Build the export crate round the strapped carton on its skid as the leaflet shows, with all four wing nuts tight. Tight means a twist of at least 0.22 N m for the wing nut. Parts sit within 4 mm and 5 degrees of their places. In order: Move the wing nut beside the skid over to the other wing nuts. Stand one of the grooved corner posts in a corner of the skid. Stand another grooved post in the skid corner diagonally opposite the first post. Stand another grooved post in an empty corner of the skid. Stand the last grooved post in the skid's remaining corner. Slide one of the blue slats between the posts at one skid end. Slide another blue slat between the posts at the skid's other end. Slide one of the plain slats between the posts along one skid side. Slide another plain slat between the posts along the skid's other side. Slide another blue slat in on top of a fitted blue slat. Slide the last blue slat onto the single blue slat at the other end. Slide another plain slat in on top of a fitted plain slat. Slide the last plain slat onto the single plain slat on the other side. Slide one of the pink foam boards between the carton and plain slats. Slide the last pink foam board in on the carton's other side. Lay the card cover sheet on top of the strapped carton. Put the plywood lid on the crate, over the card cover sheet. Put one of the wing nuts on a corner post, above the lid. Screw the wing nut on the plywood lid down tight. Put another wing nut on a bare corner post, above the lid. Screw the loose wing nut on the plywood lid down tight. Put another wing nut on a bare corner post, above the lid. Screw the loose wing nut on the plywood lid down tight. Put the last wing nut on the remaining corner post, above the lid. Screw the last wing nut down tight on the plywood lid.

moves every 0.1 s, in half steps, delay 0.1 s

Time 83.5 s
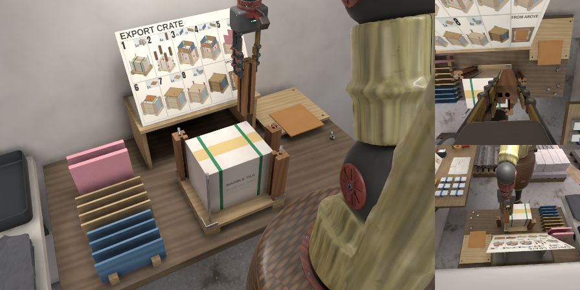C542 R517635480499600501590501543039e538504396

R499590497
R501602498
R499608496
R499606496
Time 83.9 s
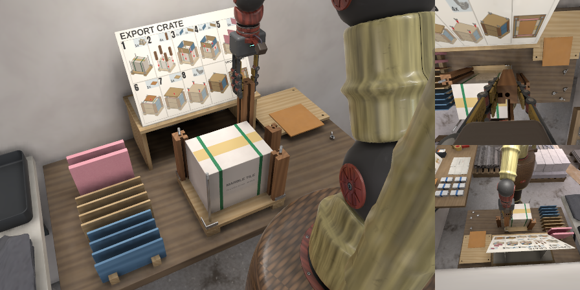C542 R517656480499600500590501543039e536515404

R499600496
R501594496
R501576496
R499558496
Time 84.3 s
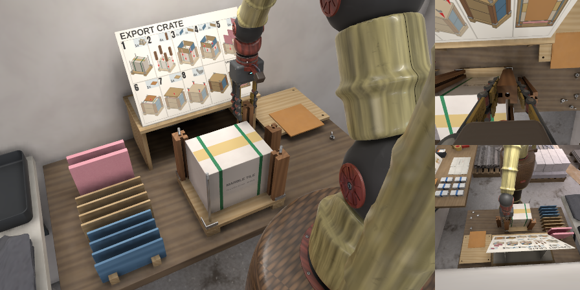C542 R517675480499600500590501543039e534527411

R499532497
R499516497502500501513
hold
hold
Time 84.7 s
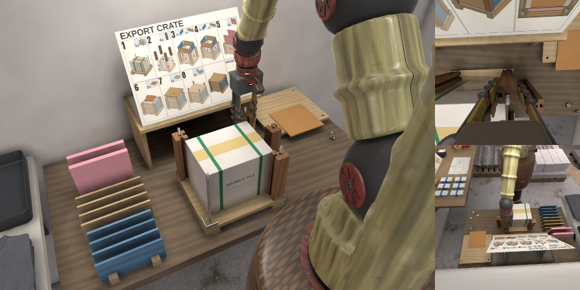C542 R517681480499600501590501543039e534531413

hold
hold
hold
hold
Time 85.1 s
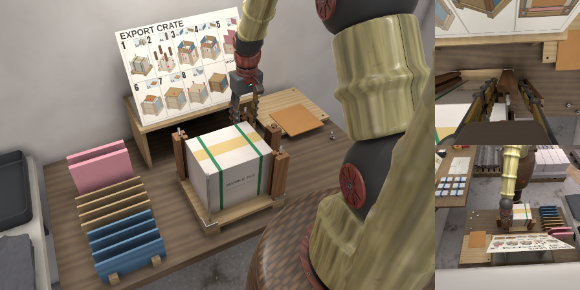C542 R517681480499600501590501543052e534531413

hold
R501488496
R501476496
R501456498
R501438496
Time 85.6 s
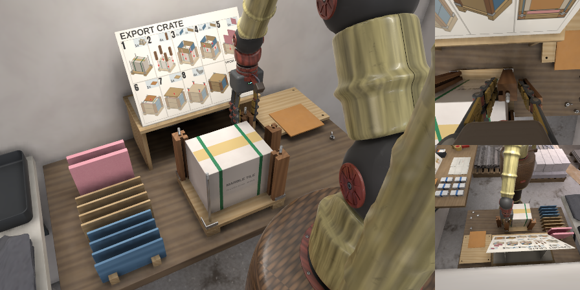C542 R517677480499600501590501543052e534528411

R501412498
R502400494
R508400494
R520416490498498499500
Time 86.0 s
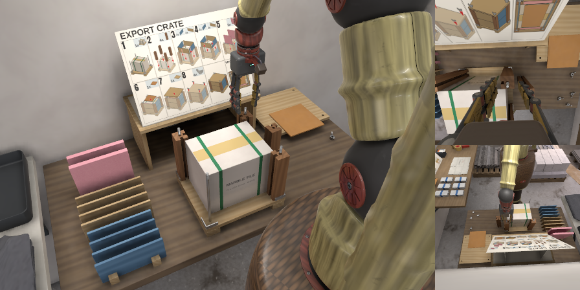C542 R517661480499600501590500543052e535519406

R536446489
R549478487499496497500
R562520481499494497500
R568550481
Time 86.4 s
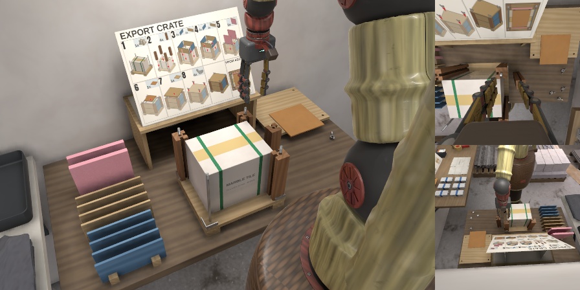C542 R525653478500600501589500546052e539512402

R564574480500496500500
R557578482500496500500
R543570485501496498500
R530556487
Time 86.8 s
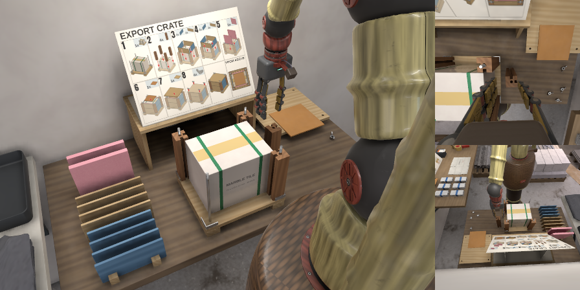C542 R539669475500600500587500548052e546520407

R513538492
R504524495
hold
hold
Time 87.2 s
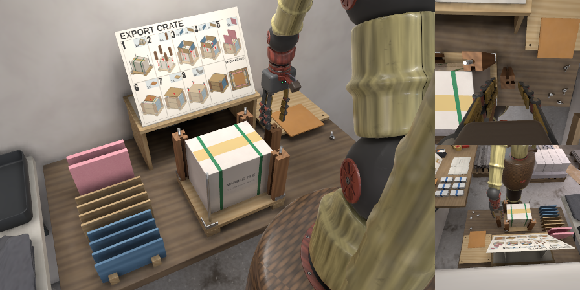C542 R540676474500600500587500549052e547523409

R501496498
hold
hold
R501504498
R501512498
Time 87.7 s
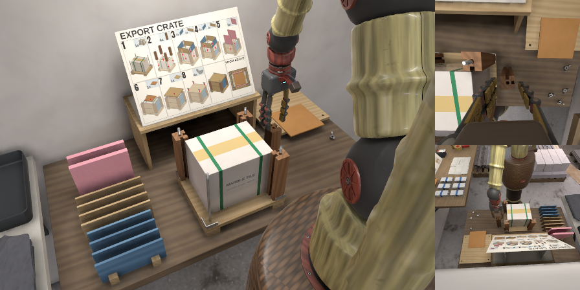C542 R540676474500600501587500549052e547523409

R501530496
R501542498
R501550496
R501548498499498502460
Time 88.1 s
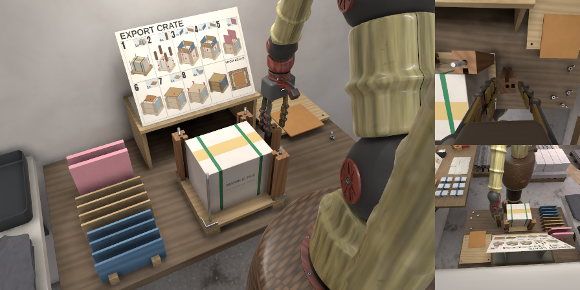C542 R541685474500600500587500549052e547530413

R501536498499498502460
R499522496502500501460
hold
hold
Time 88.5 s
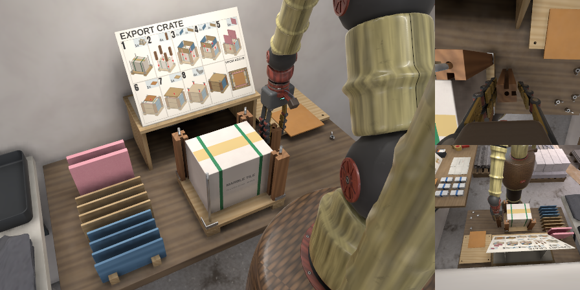C542 R541691474500600500587500549046e547534415

R501496498500500500460
R501498498500500500460
hold
hold
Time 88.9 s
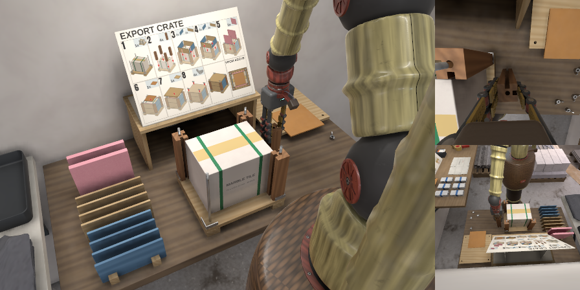C542 R541690474500600500587500549039e547534415

hold
R501488498
R501476498
R499450497
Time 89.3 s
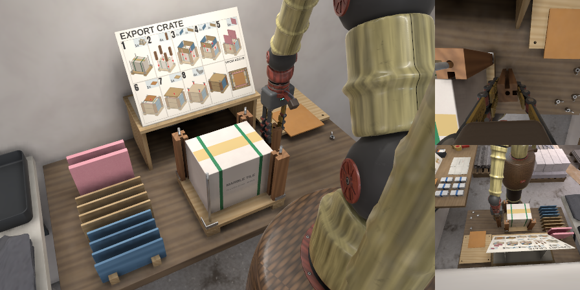C542 R541690474500600500587500549039e547534415

R499428496
R499398497
R499380496
R499362497
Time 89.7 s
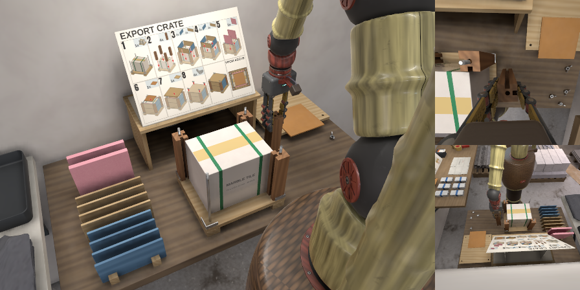C542 R541675474500600501587500549039e547525410

R498358493
R490360486
R478370471
R463386453498502499500
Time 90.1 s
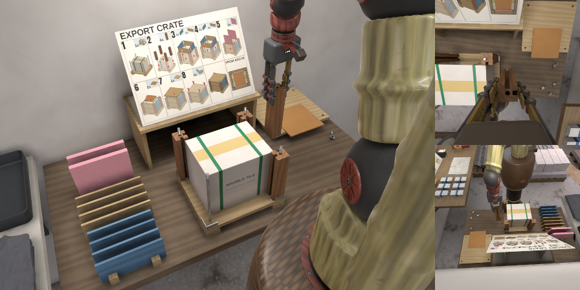C542 R539645472500600501587500549039e547504394

R450398436
R436416416498502499500
R424430402498502499500
R417444391497504501500
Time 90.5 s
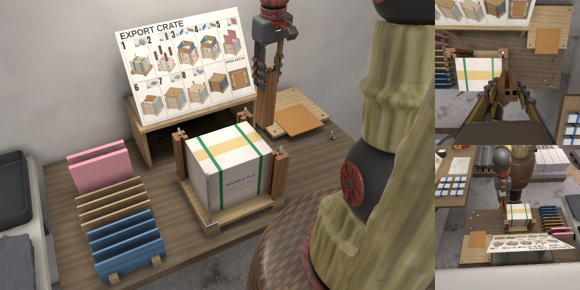C542 R527628457501600501588499548039e543490377

R412454387497504501500
R411462384
R409470384497502501500
R409480384497504501500
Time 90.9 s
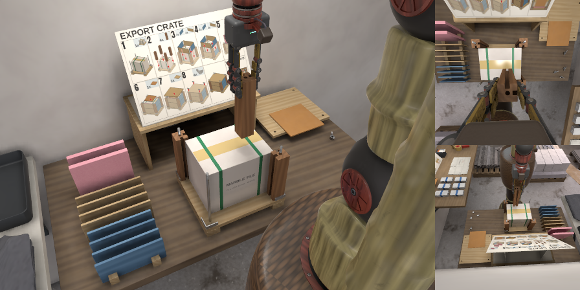C542 R510621434501600502589499546039e539483359

R412492387
R422504397497502501500
R435514414497502503500
R451520434
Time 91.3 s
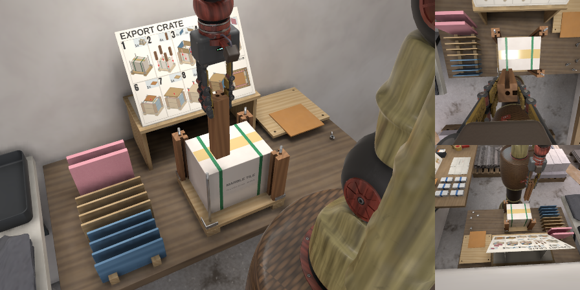C542 R495621416501600501590498544039e536480351

R465520454
R481518474499502502500
R492516487
hold
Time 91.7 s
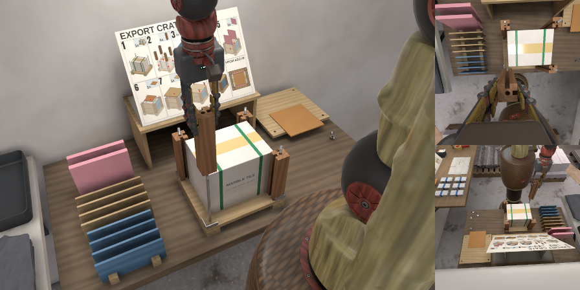C542 R489626407500600501590500543039e533481349

R503500497
Re492498512
hold
hold
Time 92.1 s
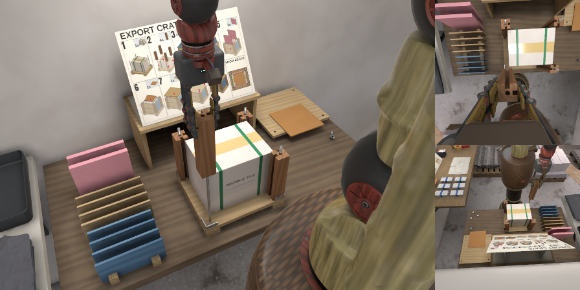C542 R489626407500600501590500543039e533481349

hold
hold
hold
R504496501
hold
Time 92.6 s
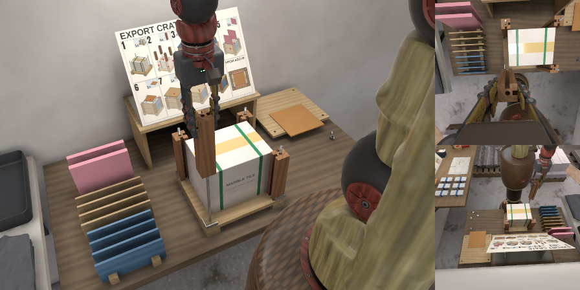C542 R489626407500600501590500543039e533481349

hold
hold
R504498501
R506502502500498500500
R506506502
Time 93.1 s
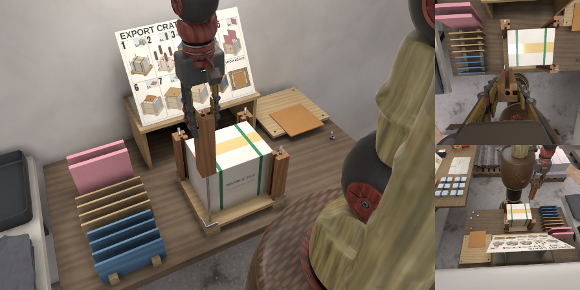C542 R489627408500600501590500543039e533481350

R504508501
R504508499
R503508499
R503506497
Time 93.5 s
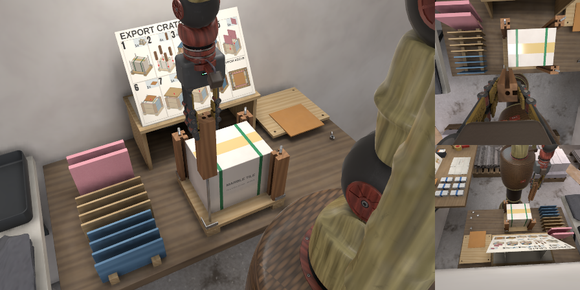C542 R489629408500600500590500544039e532482351

hold
hold
hold
hold
R502508501
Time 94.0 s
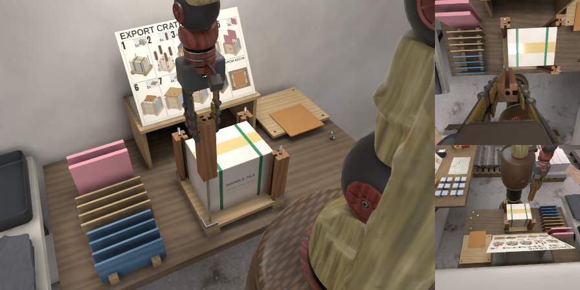C542 R489630408500600500590500544039e531482351

R502522501
R503548499
R502568501
R503592499
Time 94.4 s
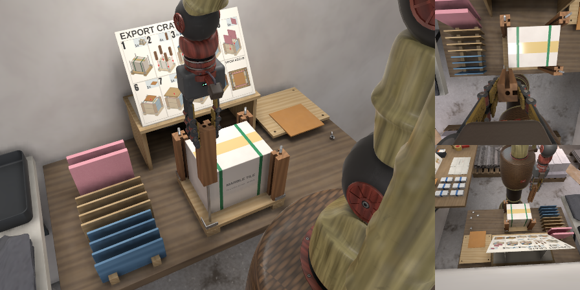C542 R489639408500600500590500544039e527486357

R503602499500500500500
R503608499
R504608499
R503604499
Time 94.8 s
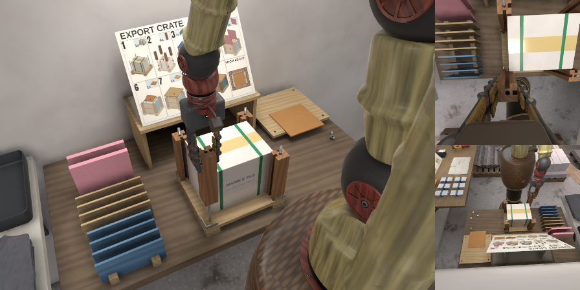C542 R489661408500600500590500544039e518498370

R503596499
R502578501
R502558501500500500500
R502534501
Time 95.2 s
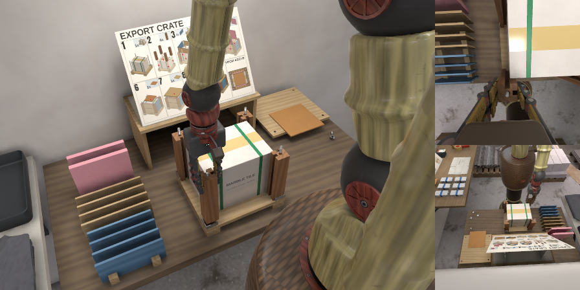C542 R489678408500600500590500543039e511510379

R502516501500500500513
R502504501
hold
hold
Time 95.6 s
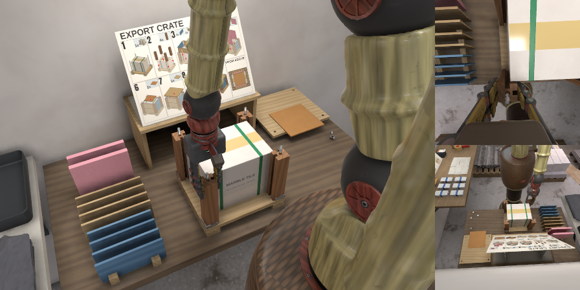C542 R489680408500600500590500543040e510512380

hold
hold
hold
hold
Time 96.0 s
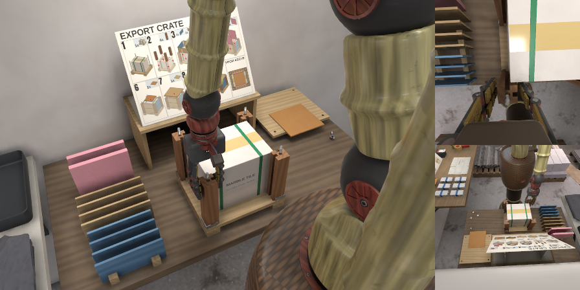C542 R489681408500600500590499543052e510512380

hold
hold
R503488499
R503476499
R502454501
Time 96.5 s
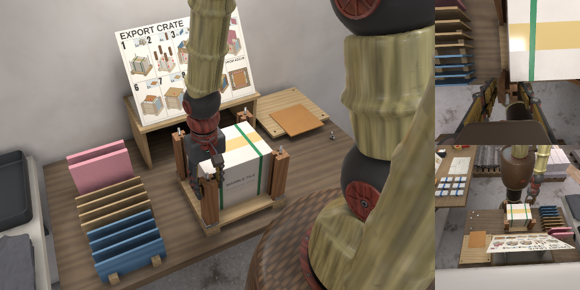C542 R489680408501600500590499543052e510512380

R503434499
R503410499
R501394498
R493392495500494500500
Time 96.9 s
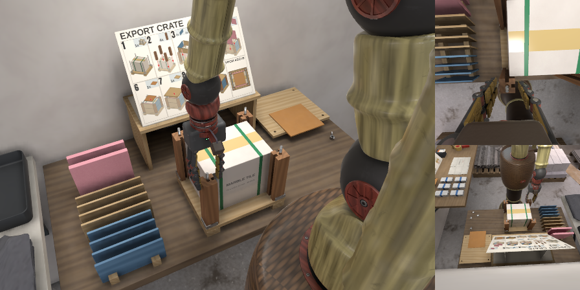C542 R489666408500600501590500543052e517499371

R484406490500484500496
R471438479498472499500
R457472472498462499491
R438512464498448499500
